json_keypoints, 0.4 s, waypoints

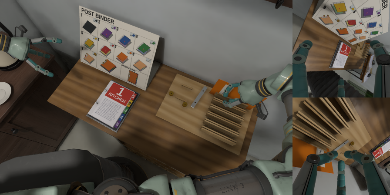R 337 -644 177, 19 33 -92, 31 87 38, 19, tips 0 -18 147, 15 9 146, -16 9 147. L 618 64 234, 2 -71 -71, 42 -64 65, 142, tips 0 82 147, 71 -41 147, -71 -41 147. Base. Camera 99 -289 866, 40 -3 -92, -14 -99 -3
{"right": {"points": [315.1, -683.8, 288.3, 331.3, -661.0, 170.0, 343.5, -626.6, 184.8], "thumb": [0.0, -18.1, 146.5], "index": [14.8, 8.5, 146.5], "middle": [-15.6, 8.8, 146.5]}, "left": {"points": [615.5, 148.5, 319.3, 652.3, 12.2, 286.9, 584.5, 115.4, 181.8], "thumb": [0.0, 82.0, 146.6], "index": [71.1, -41.1, 146.5], "middle": [-71.1, -41.0, 146.5]}, "base": [0.0, 0.0, 0.000]}

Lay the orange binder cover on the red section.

{"right": {"points": [361.8, -745.0, 318.5, 382.1, -758.4, 199.4, 385.1, -719.2, 202.0], "thumb": [0.0, -18.7, 147.2], "index": [14.6, 8.5, 146.3], "middle": [-15.9, 8.0, 146.3]}, "left": {"points": [615.9, 148.5, 319.2, 652.5, 12.2, 286.7, 584.6, 115.4, 181.8]}, "base": [0.1, 0.1, 0.000]}
